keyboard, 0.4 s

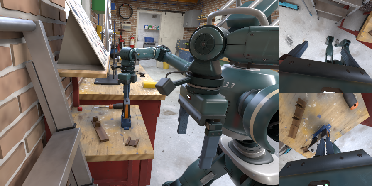R -47 302 847, 0 100 0, 34 0 94, 7. L 128 217 329, 0 100 0, -13 0 99, 110. Base. Camera 444, 2 32 95, 100 -6 0

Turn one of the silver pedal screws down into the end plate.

R> r1 z12
